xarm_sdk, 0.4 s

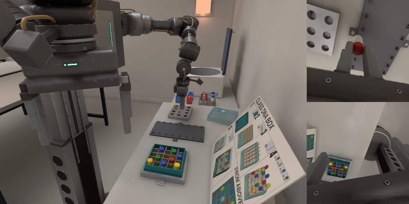R 381 -400 1240, 0 0 -100, -84 -55 0, 110. L 386 297 979, 0 0 -100, 8 -100 0, 19. Base. Camera 567 -594 1391, -33 86 -39, 94 35 -3
right.set_servo_cartesian([381.3, -399.8, 1240.2, -179.8, -0.1, -56.8])
right.set_gripper_position(850)
left.set_servo_cartesian([386.1, 296.9, 979.0, -179.8, -0.1, 4.6])
left.set_gripper_position(146)
base.move(0.0, 0.0, 0.0)

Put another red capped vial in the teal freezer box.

right.set_servo_cartesian([380.3, -399.7, 1240.5, -179.8, -0.1, -56.8])
left.set_servo_cartesian([412.0, 172.1, 978.1, -180.0, -0.2, 4.7])
left.set_gripper_position(100)
base.move(-0.3, 0.0, 0.0)
